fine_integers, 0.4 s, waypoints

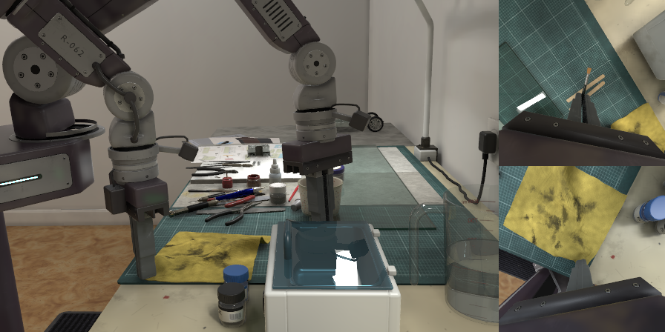R 246 222 13, 0 1 -100, 99 -12 -1, 0. L 359 490 38, 9 0 -100, -5 -100 0, 6. Camera 891 -99 345, -75 62 -25, 64 76 -4
24613,22238,1275,-23494,-20725,-21,0,35859,49038,3846,31353,-764,1369,583

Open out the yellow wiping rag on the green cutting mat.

24668,22019,875,-23571,-20757,34,0,36249,46574,3605,30816,-5417,759,8
